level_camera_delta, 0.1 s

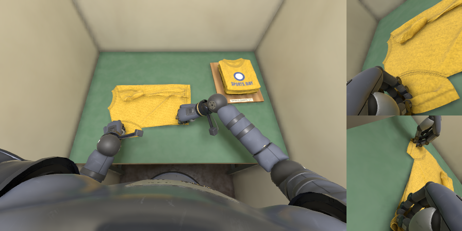R 56 688 315, -2 98 17, -100 -1 -4, 0, tips 18 47 121, 22 60 126, 3 53 123, -13 51 122, -28 53 109. L -235 688 250, -1 100 3, 35 3 -94, 0, tips 17 -46 121, 23 -58 125, 4 -54 124, -12 -52 122, -27 -54 109. Base. Head 7 63. Camera 1486, 0 89 45, 100 0 0

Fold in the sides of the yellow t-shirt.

R500491505499501500500t502524487i498476490m501493497l500499500 L500484510499501500500t502475486i497520492m501507497r500500500l500500500 B500500500
